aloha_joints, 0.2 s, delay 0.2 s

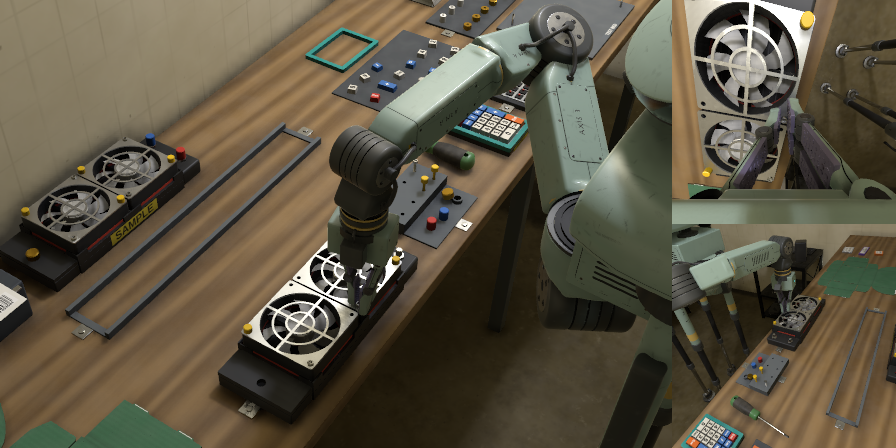R joints 57 112 -71 138 -62 86 159, 504 97 81, 0 0 -100, -97 -26 0, 8. Torso joints 574. Base. Camera 20 813 1025, 43 -59 -68, -80 -60 1
[0.992, 1.950, -1.239, 2.412, -1.081, 1.496, 2.774, 0.06, 0.574, 0.000, 0.000, 0.000]

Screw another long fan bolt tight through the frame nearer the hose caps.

[0.998, 1.952, -1.238, 2.414, -1.080, 1.493, 2.786, 0.15, 0.574, 0.000, 0.000, 0.000]
